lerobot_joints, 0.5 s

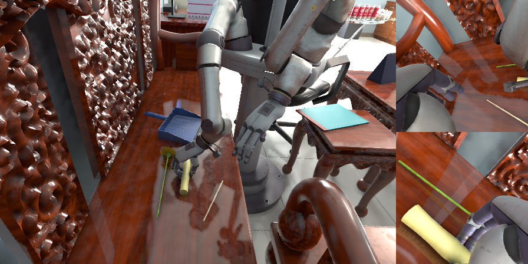R joints -15 104 52 95 -52 -47, 537 -41 17, 0 0 -100, 65 -76 0, 20, tips 18 33 136, 24 70 138, 6 68 138, -13 67 133. L joints -3 54 121 19 -33 -36, 497 179 243, 0 0 -100, -98 22 0, 106, tips 17 12 136, 28 -115 137, 5 -116 138, -18 -116 134. Camera 1071 358 679, -69 -45 -57, -58 82 5
{"right_j1.pos": -15.4, "right_j2.pos": 104.0, "right_j3.pos": 51.6, "right_j4.pos": 95.0, "right_j5.pos": -51.7, "right_j6.pos": -46.6, "right_grip.pos": 19, "right_thumb_x.pos": 17.7, "right_thumb_y.pos": 33.2, "right_thumb_z.pos": 136.4, "right_index_x.pos": 24.2, "right_index_y.pos": 70.3, "right_index_z.pos": 137.8, "right_middle_x.pos": 5.5, "right_middle_y.pos": 68.4, "right_middle_z.pos": 137.9, "right_ring_x.pos": -13.2, "right_ring_y.pos": 67.2, "right_ring_z.pos": 133.2, "left_j1.pos": -2.6, "left_j2.pos": 54.2, "left_j3.pos": 120.8, "left_j4.pos": 19.2, "left_j5.pos": -32.6, "left_j6.pos": -36.2, "left_grip.pos": 100, "left_thumb_x.pos": 16.6, "left_thumb_y.pos": 12.1, "left_thumb_z.pos": 135.8, "left_index_x.pos": 28.4, "left_index_y.pos": -114.9, "left_index_z.pos": 137.3, "left_middle_x.pos": 5.5, "left_middle_y.pos": -115.6, "left_middle_z.pos": 137.8, "left_ring_x.pos": -17.6, "left_ring_y.pos": -116.0, "left_ring_z.pos": 133.8}

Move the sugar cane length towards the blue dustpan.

{"right_j1.pos": -16.0, "right_j2.pos": 101.5, "right_j3.pos": 55.0, "right_j4.pos": 95.0, "right_j5.pos": -51.9, "right_j6.pos": -45.5, "right_grip.pos": 4, "right_thumb_x.pos": 18.6, "right_thumb_y.pos": 55.6, "right_thumb_z.pos": 129.1, "right_index_x.pos": 23.2, "right_index_y.pos": 56.3, "right_index_z.pos": 132.8, "right_middle_x.pos": 5.5, "right_middle_y.pos": 60.5, "right_middle_z.pos": 134.7, "right_ring_x.pos": -13.2, "right_ring_y.pos": 64.2, "right_ring_z.pos": 132.3, "left_j1.pos": -2.6, "left_j2.pos": 54.2, "left_j3.pos": 120.8, "left_j4.pos": 19.2, "left_j5.pos": -32.6, "left_j6.pos": -36.2, "left_grip.pos": 100, "left_thumb_x.pos": 16.5, "left_thumb_y.pos": 12.1, "left_thumb_z.pos": 135.8, "left_index_x.pos": 28.4, "left_index_y.pos": -114.9, "left_index_z.pos": 137.3, "left_middle_x.pos": 5.5, "left_middle_y.pos": -115.6, "left_middle_z.pos": 137.8, "left_ring_x.pos": -17.6, "left_ring_y.pos": -116.0, "left_ring_z.pos": 133.8}
